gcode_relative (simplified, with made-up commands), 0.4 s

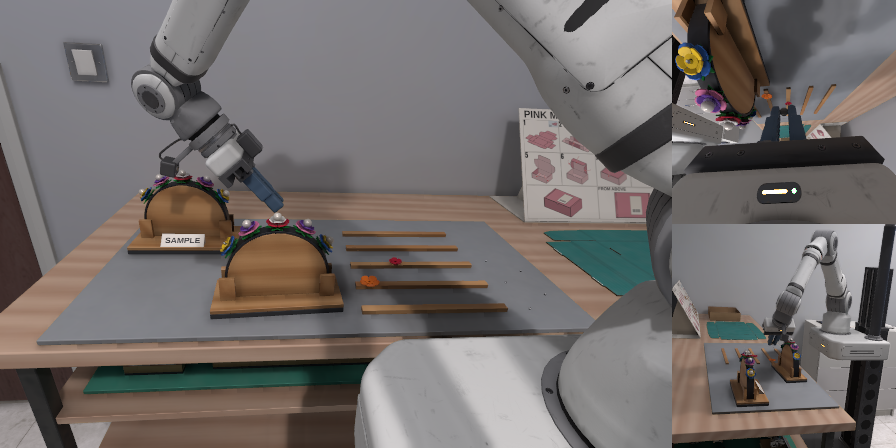R 474 307 146, 3 -65 -76, 100 4 1, 11. Base. Camera -102 277 367, 91 -12 -41, -10 -99 5

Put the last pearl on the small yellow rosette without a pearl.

G91 G1 X-49.0 Y77.4 Z9.4 A-7.2 B-0.2 C0.6 S9.4
